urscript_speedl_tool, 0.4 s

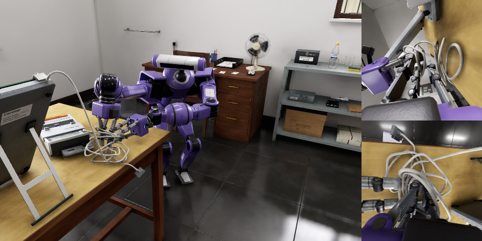R -320 525 979, -13 97 -23, -61 -26 -75, 6. L -282 532 1043, -62 4 -78, 6 100 0, 25. Camera 1376, 0 40 92, 100 -1 0

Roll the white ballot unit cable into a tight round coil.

speedl(in_tool([0.000, 0.000, 0.000, 0.00, 0.00, 0.00]), a=5) # right
rq_move(239) # right
speedl(in_tool([0.001, 0.000, -0.094, 0.00, 0.00, 0.00]), a=5) # left
rq_move(198) # left
